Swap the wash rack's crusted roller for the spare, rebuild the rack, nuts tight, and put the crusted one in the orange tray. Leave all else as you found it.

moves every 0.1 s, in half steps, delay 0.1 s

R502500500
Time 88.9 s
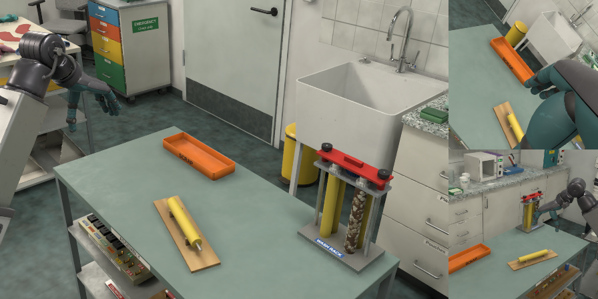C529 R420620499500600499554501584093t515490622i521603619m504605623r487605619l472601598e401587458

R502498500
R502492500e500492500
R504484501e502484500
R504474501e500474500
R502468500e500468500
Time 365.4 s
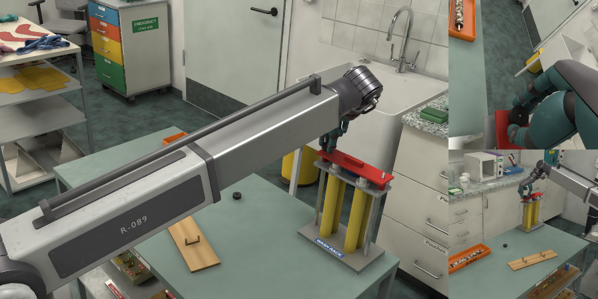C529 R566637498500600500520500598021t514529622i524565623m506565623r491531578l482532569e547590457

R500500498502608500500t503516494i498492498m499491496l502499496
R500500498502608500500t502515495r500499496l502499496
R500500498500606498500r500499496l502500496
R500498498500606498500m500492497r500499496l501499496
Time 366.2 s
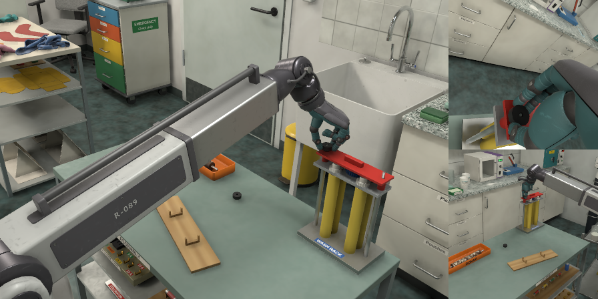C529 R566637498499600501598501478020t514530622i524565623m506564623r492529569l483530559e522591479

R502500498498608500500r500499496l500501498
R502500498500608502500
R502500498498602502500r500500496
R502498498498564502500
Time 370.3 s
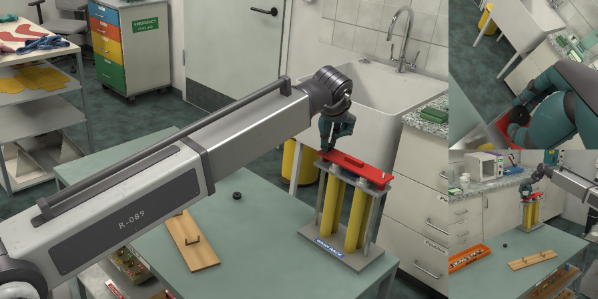C529 R566637499499600500572500570020t515529621i524563623m506564623r491530575l483531566e533591460

R500498498500606498500r500499496l502500496
R502498498500608500500t501514496r500499496l501499496
R502498498500608500500r500499496l501499496
R502498498498608500500r500499496l500499496
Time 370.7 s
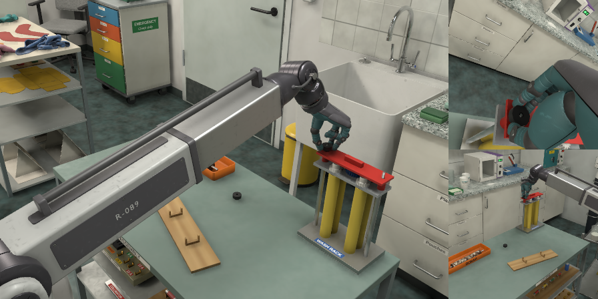C529 R567637498499600501600501508020t514529622i524563623m506564623r492529571l484530562e523591474

R502500498498608500500r500499496
R502500498498608500500r500499496l500500498
R500500498498610502500r500500496l500501498
R501500496498602502500
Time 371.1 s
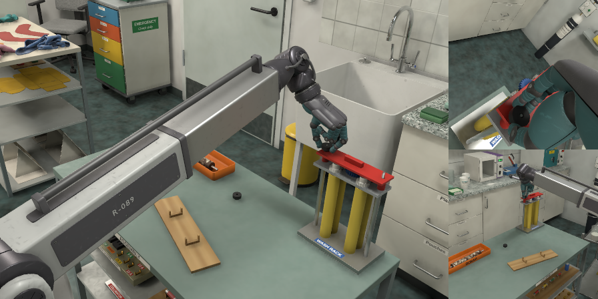C529 R567637498500600501569501427019t514529622i524563623m506564623r492528567l483531557e527590495

R500498498498564502500
Rt502515495r500500497
R500498498500504500500t502513496i499495499m500493498
Rt502511497i499496499m500494498
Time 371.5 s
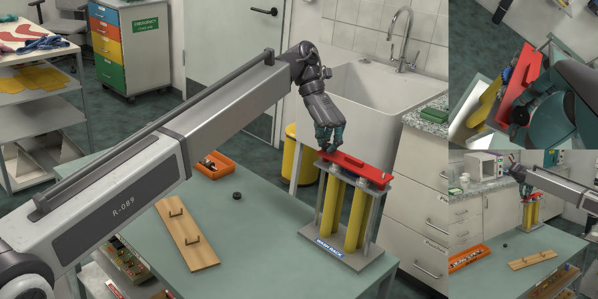C529 R567637498500600501554500416020t514529622i524563623m506564623r492528565l483531557e532590501

Rt502513496m500493497r500501498
Rt502508498i499497499m500495498
Rt500503500i500499500m500498500r500500499
R500498498500498502500t500499500i501500500m500501500r500499500
Ri500501500
R500498498500492500500t500499499
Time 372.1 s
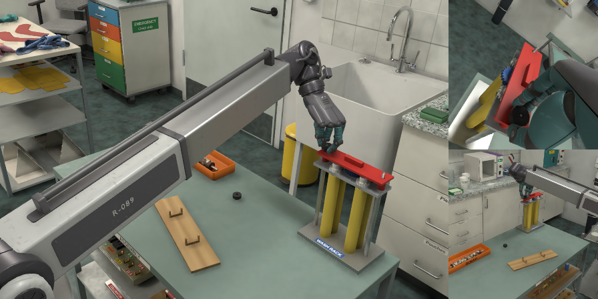C529 R567637498500600500555500416022t514527622i525564623m507566623r492528565l483531557e532590501

R500498500500456500500i499501500m500501500
R500498498500416500500t500497500i500503500m500503500
R498498498500396498500t500495500i500509499m500507499r500500503l500500503
R498498498500392498500t501496500i500510499r499501506l500500505
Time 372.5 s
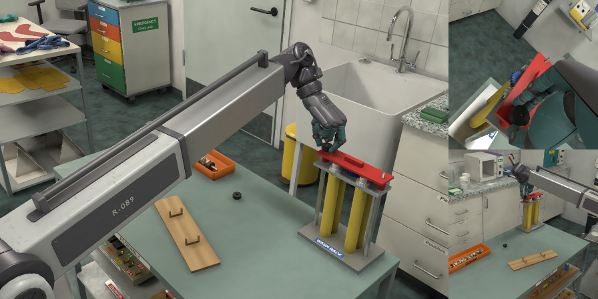C529 R566637498499600500584501445027t514526622i524567623m507568623r492528565l483531557e524590490

R500500498500392498500t501499500i500505499m500503500l499501510
R503500495500392498500i499500500r499503507l499501506
R503500497502392498500i500498500
R503500497502392498500m500499500r500502505l500501502
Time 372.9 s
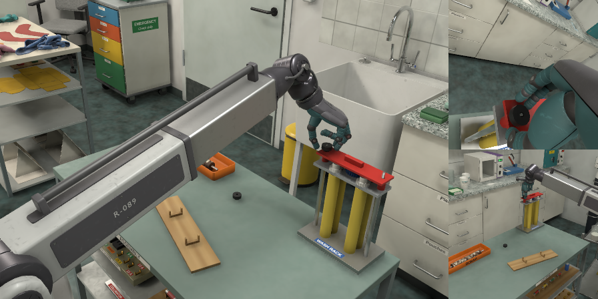C529 R566637498499600499598501522034t515523622i523573623m507572623r491530573l482532565e524591470

R503498497502394498500i500499500l500501505
R505498495502394500500
R505500495502392500500r500500501l500500504
R505500497502390500500l500500501
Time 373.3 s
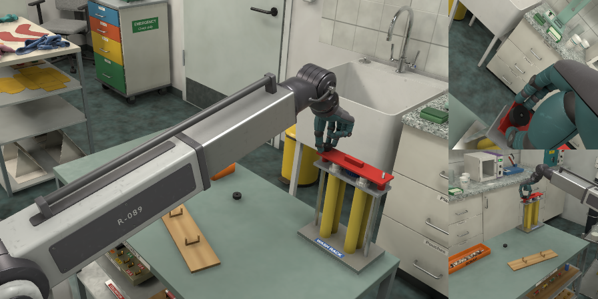C529 R566637498500600499554501584033t515524622i523572623m507572623r491531577l482532569e537591458

R504500499502392502500l500500501
R504500499502400502500
R505500497502436502500
hold
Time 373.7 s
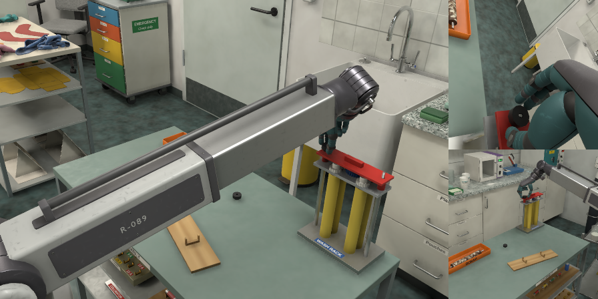C529 R566637499501600500480500598033t515524622i523572623m507572623r491531578l482532570e555590458

R502500498500496502500
hold
Rt500501500m500498500
Rt500505500i500496500m500495500
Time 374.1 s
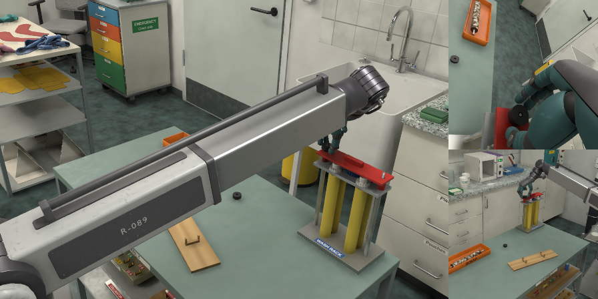C529 R567637499500600500478500598033t515524622i523572623m507572623r491531578l482532570e556590459

R500500498t500508500i500493500m500492500
R500500500500502500500t500510500i500490500m500495500
R500500500500510500500t500504500i500495500m500495500
R500500498500546500500t500501500i500501500m500499500
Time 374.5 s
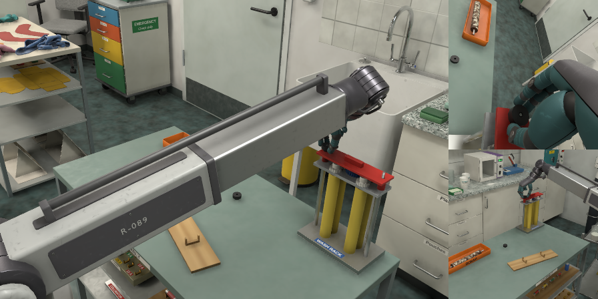C529 R566637499500600500480500598022t515528623i524565623m507565623r491531578l482532570e555590459

R502500498502584500500t501507497i500499499m500497498r500500498l501500499
R500500498502602500500t503513495i499495498m499495497r500499496l501499496
R500500498502606500500t504516494i499493498m499493497l502499496
R500498500502608498500t504515495r500499496l502499496
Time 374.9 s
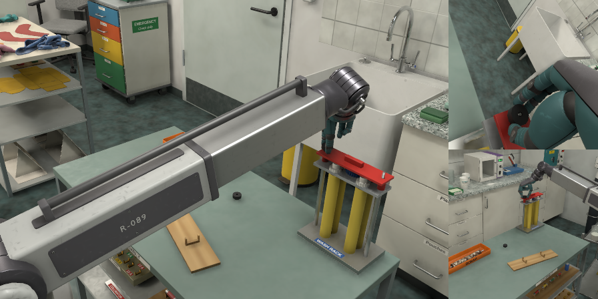C529 R567637498499600500548501588020t514530621i524565623m506564622r492531575l482531567e538591458

R500498500500608498500i499493499r500499496l502500496
R500498502500608498500r500499496l501500496
R500498502500608500500r500499496l501499496
R502498502500608500500r500499496l500499496
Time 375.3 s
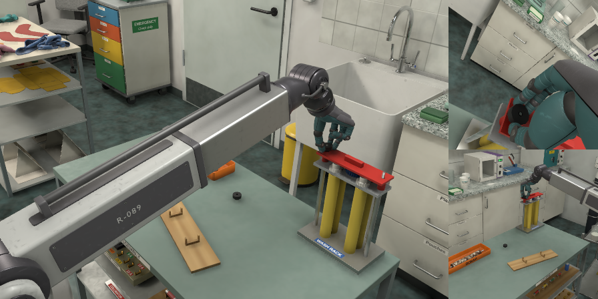C529 R566637498499600500593501537019t514530621i524565623m506564622r492530572l484531562e524591470

R502498500500608500500
R502498500498608498500r500499496l500500498
R504498501498608500500r500499496l500501498
R504498501498608502500
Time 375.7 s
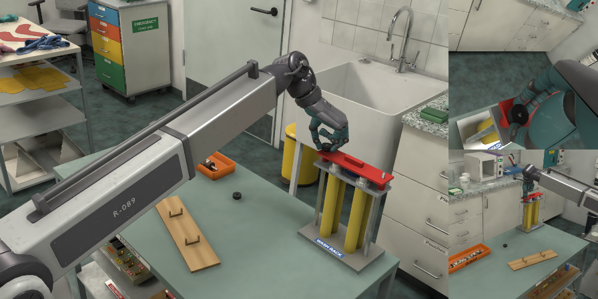C529 R566637498500600501591501459019t514530621i524565623m506564622r492528568l483530559e524591490

R504498499498600502500r500500497
R504498499498564500500
R504498499498526500500
Rt505515495r500501498
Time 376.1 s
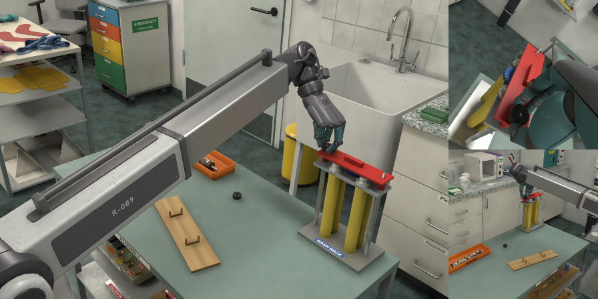C529 R566637498501600500555500416019t513530621i523565623m506563622r492528565l483531557e532590501

hold
Rt504511497i499495499m500496499
R504498499t501504499i500498500m500499500r500499500
R504496501500498500500t499500500i500501500m500501500r500499501
Rt500499500
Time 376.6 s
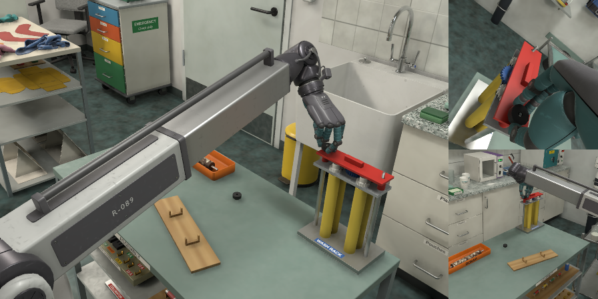C529 R566637498500600500554500416021t514529622i524565623m506564623r492528565l483531557e532590501

R502498498502492500500i500501500m500501500
R502498498500456500500t501499500i500501500m500501500
R500498498500418500500t501497500i500503500m500503500
R498498498500402500500t501495500i500505500m500506500r500500503l500500503
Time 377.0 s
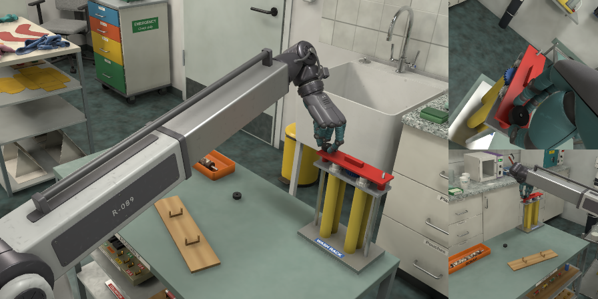C529 R567637499500600500571500430024t514527622i524567623m506566623r492528566l483531557e527590495

R500500498500398498500t501496500m501506500l500500504
R500500498500396498500t501498500m501504500r499502507l499500509
R501500496500396498500m500501500l500500505
R501500496500396498500l500501508
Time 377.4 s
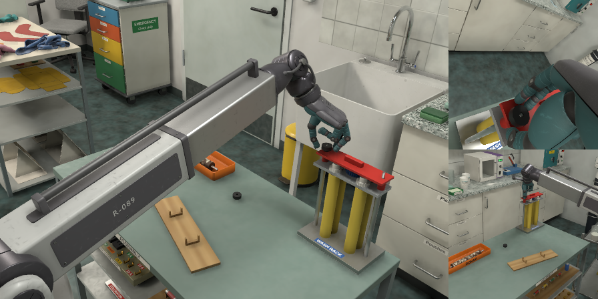C529 R566637499500600499600501507033t515523622i524571623m506572623r492529572l482531564e522591476

R503500497502404498500r500501503l500501506
R503498497502438498500r500501503
R503498497r500501503
R503500497502496500500l500501502
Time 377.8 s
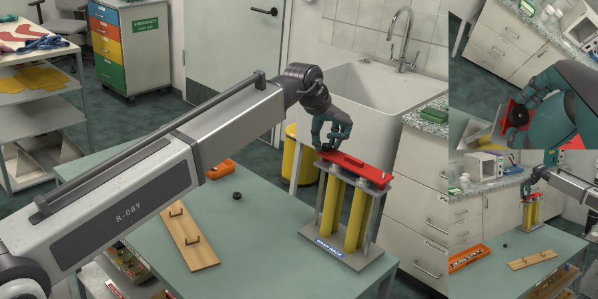C529 R566637498501600500586500551033t515523622i524571623m506572623r492531577l482532569e526591465

R502500498
Rt500502500i500497500m500499500
R502500498t500505500i500493500m500495500
R502502498t500508500m500492500
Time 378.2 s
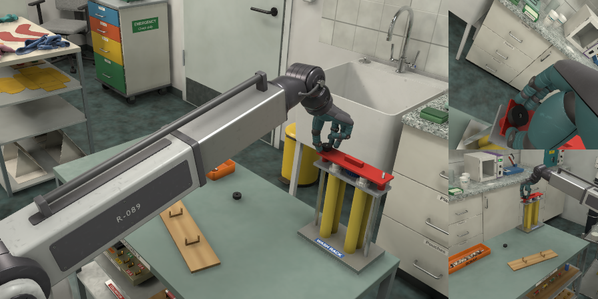C529 R566637498500600500586499551030t515525622i524569623m506570623r491531578l482532570e526591465

R502502498500502502500t500510500i500493499m501490500
R502502498500510502500t500499500i500494499m501495500
R502502498500544500500t501502499i500497499m500500499
R502502498500580500500t501509497i499495499m499497498r500500498l501500499
